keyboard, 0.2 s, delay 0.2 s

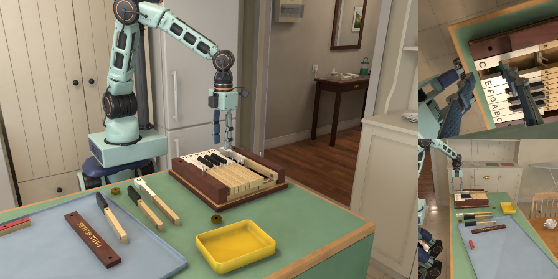R 44 377 1085, -1 100 1, 54 1 -84, 58. Base. Camera 472, 0 32 95, 100 0 0

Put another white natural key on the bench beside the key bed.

> d1 f15
